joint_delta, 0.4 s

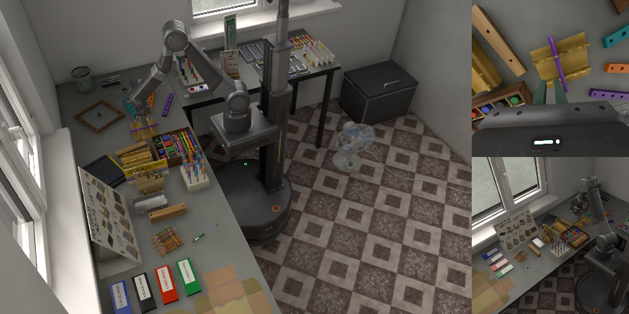R joints 16 42 94 -6 44 5, 488 -209 91, -2 -6 -100, -30 -95 7, 15. Torso joints 415. Base. Camera 735 1463 1514, -28 -63 -72, -90 43 -2

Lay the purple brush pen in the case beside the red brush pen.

R543546433552516289500 B500500500
